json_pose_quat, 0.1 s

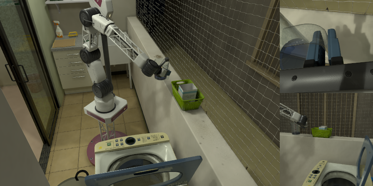R 635 111 1229, 38 81 -45, 90 -44 -3, 9. Camera 1186 -1083 1955, -46 68 -58, 83 56 -1
{"arm": {"position": [0.635, 0.111, 1.229], "rotation": [0.289, -0.727, -0.446, -0.436], "gripper": 0.009}}

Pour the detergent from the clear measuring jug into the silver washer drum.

{"arm": {"position": [0.616, 0.061, 1.223], "rotation": [0.282, -0.734, -0.434, -0.439], "gripper": 0.007}}
